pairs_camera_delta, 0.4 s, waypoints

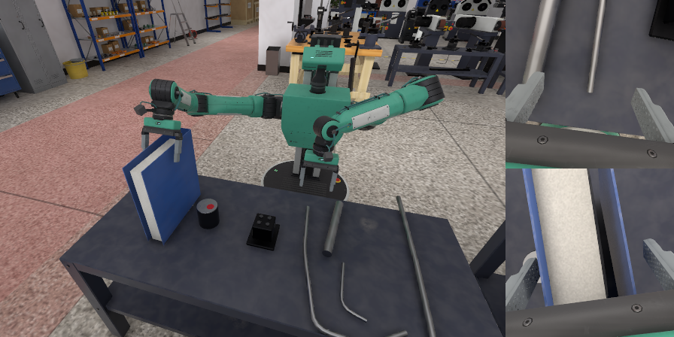R -307 -43 851, -12 98 19, -96 -16 24, 110. L 228 59 914, -6 91 40, -96 -16 22, 94. Camera 1317, 0 -82 -57

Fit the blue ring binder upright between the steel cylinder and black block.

R: position x=-8 y=+22 z=-15 rotation rx=+3.1 ry=+0.6 rz=-0.7 | L: position x=+0 y=+0 z=+0
